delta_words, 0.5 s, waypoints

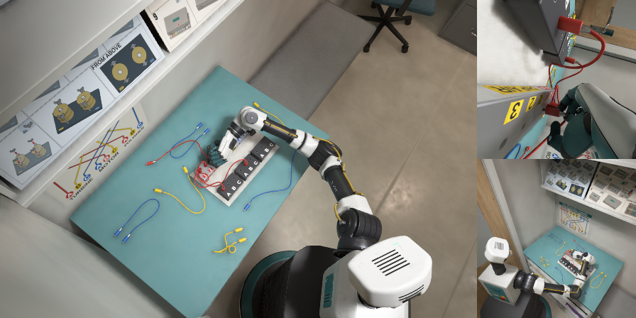R -62 1205 543, -88 47 -9, 12 3 -99, 2, tips 17 35 106, 18 59 108, 6 45 76, -10 40 66, -21 39 59. Base. Camera 1272, 5 91 41, 100 -5 0

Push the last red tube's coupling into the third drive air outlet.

R left 3 down 4 away 2 tipaway 0 close 2t500501500i501496498m499500500r500500500l500500500 B500500500
